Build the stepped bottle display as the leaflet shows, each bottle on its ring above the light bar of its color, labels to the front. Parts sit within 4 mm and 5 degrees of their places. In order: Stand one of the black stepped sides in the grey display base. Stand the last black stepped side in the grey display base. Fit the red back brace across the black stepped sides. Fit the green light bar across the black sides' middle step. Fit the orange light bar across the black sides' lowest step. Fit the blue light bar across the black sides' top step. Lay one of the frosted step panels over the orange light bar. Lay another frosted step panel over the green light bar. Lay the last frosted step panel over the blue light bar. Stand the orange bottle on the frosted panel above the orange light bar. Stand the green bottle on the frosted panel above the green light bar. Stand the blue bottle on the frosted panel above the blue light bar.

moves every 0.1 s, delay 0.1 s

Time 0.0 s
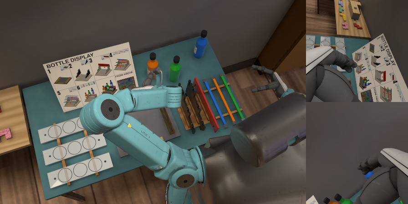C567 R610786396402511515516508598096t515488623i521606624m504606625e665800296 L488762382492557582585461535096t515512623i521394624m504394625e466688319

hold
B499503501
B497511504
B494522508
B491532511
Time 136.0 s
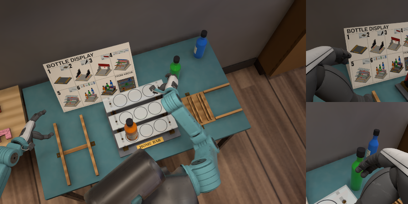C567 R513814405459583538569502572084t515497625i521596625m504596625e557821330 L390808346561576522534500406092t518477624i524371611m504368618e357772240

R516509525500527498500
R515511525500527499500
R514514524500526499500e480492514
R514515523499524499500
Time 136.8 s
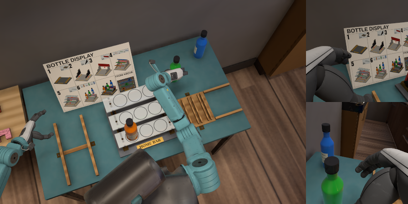C567 R525825425494584553599500512084t515497625i521596625m504596625e541815340 L390808346561576522534500406092t518477624i524371611m504368618e357772240

R509515515500515500500
R507511511500511500500
R503505506500506500500
hold
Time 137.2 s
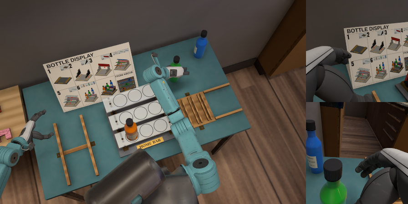C567 R529831431505585553600500491084t515497625i521596625m504596625e534809344 L390808346561576522534500406092t518477624i524371611m504368618e357772240

hold
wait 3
R501501500
hold
R500501500
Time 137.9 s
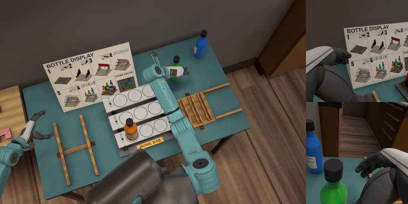C567 R530831431505585553600500491084t515497625i521596625m504596625e534809345 L390808346561576522534500406092t518477624i524371611m504368618e357772240

hold
hold
R500505503
R501510507
R501516511
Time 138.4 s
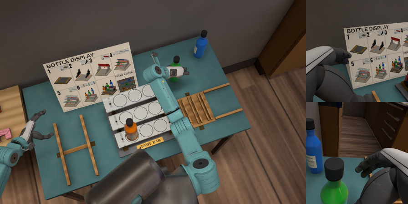C567 R530833432505585553600500491084t515497625i521596625m504596625e533809345 L390808346561576522534500406092t518477624i524371611m504368618e357772240

R501519514
R502521516500501500500
R502521516
R501517513
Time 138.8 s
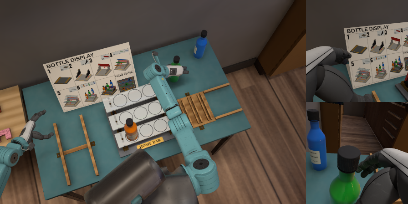C567 R530842439506585553599500490084t515497625i521596625m504596625e530803349 L390808346561576522534500406092t518477624i524371611m504368618e357772240

R501512509
R501506504
R500502501
hold
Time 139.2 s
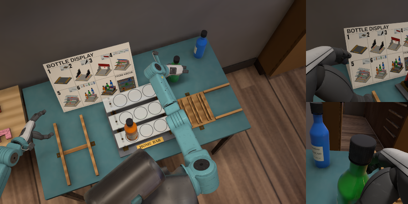C567 R530845441505585553599500490084t515497625i521596625m504596625e528801350 L390808346561576522534500406092t518477624i524371611m504368618e357772240

R500500500
Rt501507500i500493500m500493500
Rt502518501i500485501m500487500
Rt502524502i502489502m499491503
Rt502525500i502485500m499486498
Rt503525497i502485499m500486497
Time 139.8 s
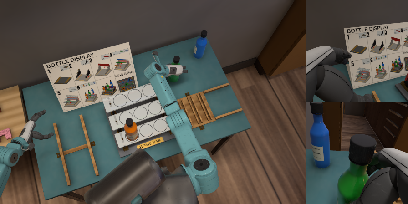C567 R530845441505585553599500490059t517512626i522585626m504586626e528801350 L390808346561576522534500406092t518477624i524371611m504368618e357772240

Rt502525496i501485499m500486497
Rt500525497i501485499m501486497
Ri500485498
hold
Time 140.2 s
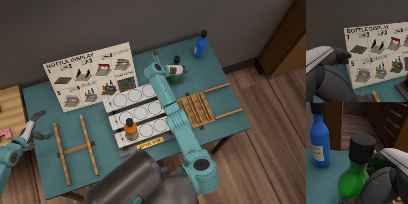C567 R530846441505585553599500490050t518516627i525581627m503582626e528801350 L390808346561576522534500406092t518477624i524371611m504368618e357772240

Rt500526496
Ri499487499
hold
hold
R500492500
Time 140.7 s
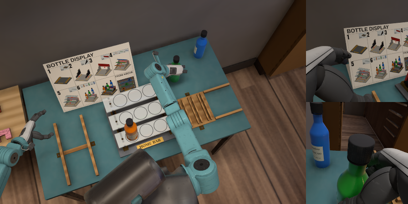C567 R531845441505585553599500490050t518515627i526580627m504581625e529801350 L390808346561576522534500406092t518477624i524371611m504368618e357772240

R499483500
R499469499500497500500
R498457495500494500500
R496450490500489500500e518511495
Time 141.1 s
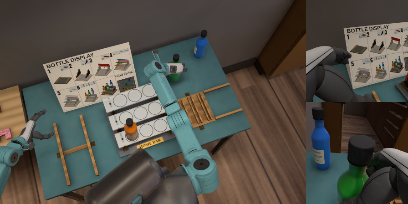C567 R530837441504585553600500493050t517515627i526579627m504581625e531803350 L390808346561576522534500406092t518477624i524371611m504368618e357772240

R493449486500485500500e521511495
R492450484500482500500
R492452484500481500500
R492456484500481500500
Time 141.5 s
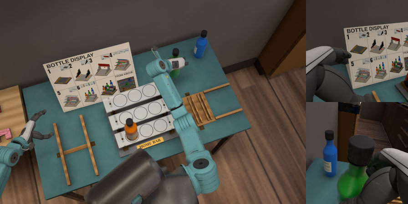C567 R527816435492585552599501515050t517515627i526579627m504581625e539807348 L390808346561576522534500406092t518477624i524371611m504368618e357772240

R492462484500481500500
R492467484500480500500
R492472485500480501500
R492477485500481501500e514499500
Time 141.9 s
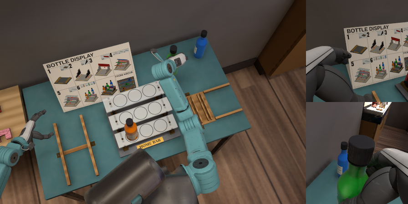C567 R523802428477585548591501543050t516515627i526579627m504581625e544807347 L390808346561576522534500406092t518477624i524371611m504368618e357772240

R492481485500481500500
R492485485500481500500
R492488485499481500500
R492491485499481500500
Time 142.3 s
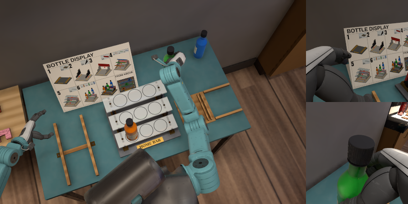C567 R520795422466585540577501563050t516515627i526579627m504581625e548807347 L390808346561576522534500406092t518477624i524371611m504368618e357772240

R492494485500482500500
R492497485500482501500
R491499485500481501500
R492500485499481500500
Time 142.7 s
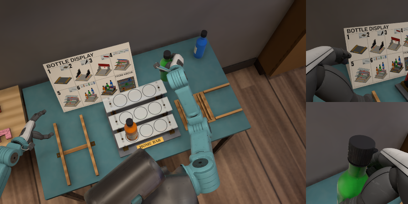C567 R515793415455585528554502584050t516515627i526579627m504581625e553810344 L390808346561576522534500406092t518477624i524371611m504368618e357772240

R492500485500481500500
R491501485500481500500
R491502485500481500500
R491502486499481500500
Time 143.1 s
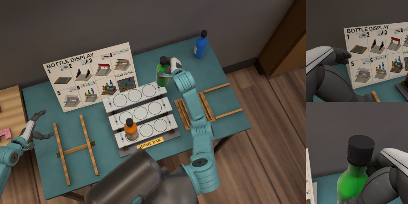C567 R512794409450585515532502595050t516515627i526579627m504581625e555811342 L390808346561576522534500406092t518477624i524371611m504368618e357772240

R491500486499481500500e508501497
R491499486500481500500e508500498
R491498486500481500500e507499500
R491496486500481500500e513494503
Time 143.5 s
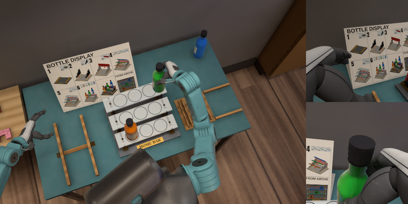C567 R507795401448585499501502600050t516515627i526579627m504581625e558812341 L390808346561576522534500406092t518477624i524371611m504368618e357772240

R491494486499482500500e514492504
R492494486499483500500e509493504
R492494488500484500500e508493504
R494495491500488500500e509493504
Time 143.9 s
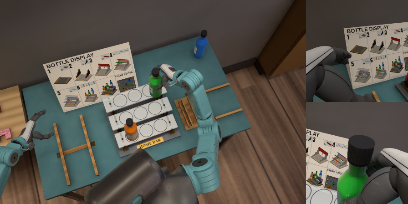C567 R503794395450585485474503597050t516515627i526579627m504581625e563808343 L390808346561576522534500406092t518477624i524371611m504368618e357772240

R496496494500492500500e509494503
Re505497501
hold
hold
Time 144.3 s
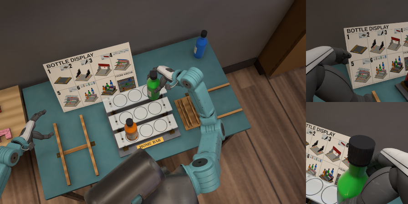C567 R502793392452585480465502594050t516515627i526579627m504581625e565807343 L390808346561576522534500406092t518477624i524371611m504368618e357772240

hold
B503497500
B511488500
B522476500
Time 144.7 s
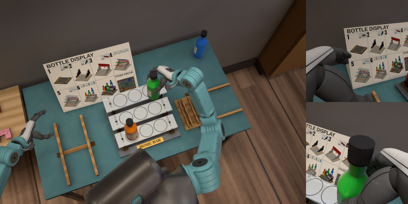C567 R502793393452585480465502594050t516515627i526579627m504581625e565807344 L390808346561576522534500406092t518477624i524371611m504368618e358772241

B530468500
B532466499
B528470499
B519480500
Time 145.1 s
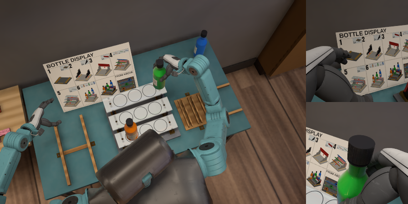C567 R510794409452585480465503594050t516515627i526579627m504581625e573807359 L398808362561576522534500406092t518477624i524371611m504368618e365772256

hold
R499497497500500500500
hold
hold
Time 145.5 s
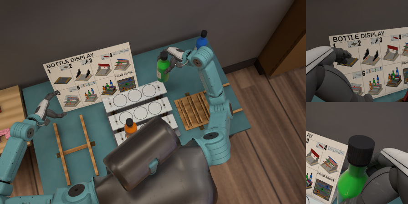C567 R512793414452585480465503594050t516515627i526579627m504581625e576807365 L400808368561576522534500406092t518477624i524371611m504368618e368772262

hold
hold
hold
R499498497500497500500
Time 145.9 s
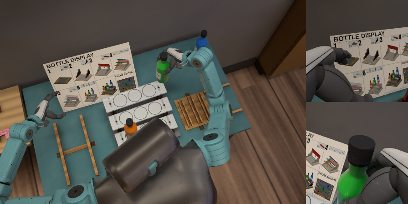C567 R513793414452585480465503594050t516515627i526579627m504581625e576807365 L400808368561576522534500406092t518477624i524371611m504368618e368772262

R497498496500494500500
R495498493500490500500
R492498489500487500500
R491498487500484500500e502494504
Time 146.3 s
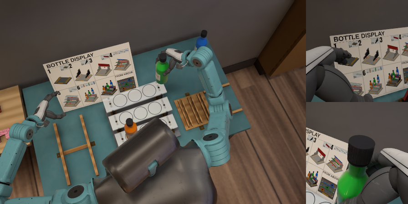C567 R511793412454585474455503589050t516515627i526579627m504581625e575806366 L401808368561576522534500406092t518477624i524371611m504368618e368772262

R490498486500482500500e506491506
R490498486500481500500e502492507
R489499485500481500500e496494506
R489499485500481500500e497493506
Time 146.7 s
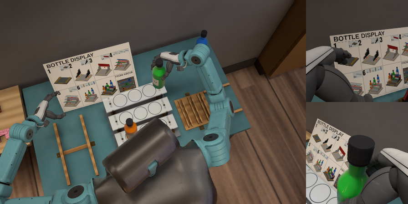C567 R508793406462585465436503577050t516515627i526579627m504581625e576804368 L401808368561576522534500406092t518477624i524371611m504368618e368772262

R489500485500481499500e500491507
R490501486500481499500e497492508
R489501486500481500500e492495507
R488501485500481500500e492495506
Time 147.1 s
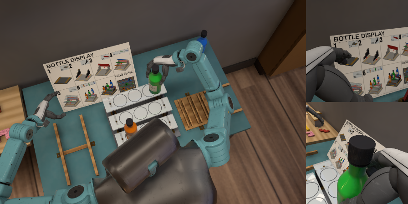C567 R504794400474586456417504556050t516515627i526579627m504581625e575801371 L401808368561576522534500406092t518477624i524371611m504368618e368772262

R488501485500482500500e494492507
R489502485500482500500e492493507
R489503485500481500500e491493507
R488503484500481500500e492491508
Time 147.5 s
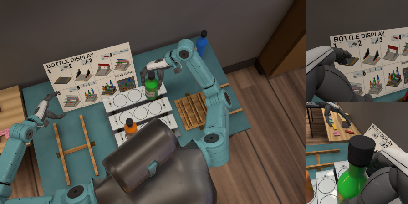C567 R499796392489586450404504528050t516515627i526579627m504581625e570797374 L401808368561576522534500406092t518477624i524371611m504368618e368772262

R488503484500481500500e493490508
R489505484500482500500e491491508
R489505485500482500500e486494506
R489506484500481499500e485494506
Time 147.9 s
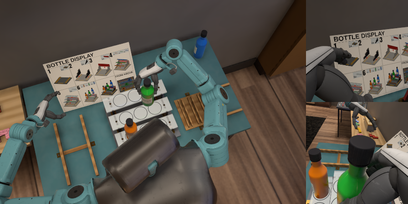C567 R495798386501586449400504504050t516515627i526579627m504581625e567794377 L401808368561576522534500406092t518477624i524371611m504368618e368772262

R488506484500481499500e485491507
R488507484500482500500e486491506
R488508485500482500500e485491506
R489512488500483500500e486492505
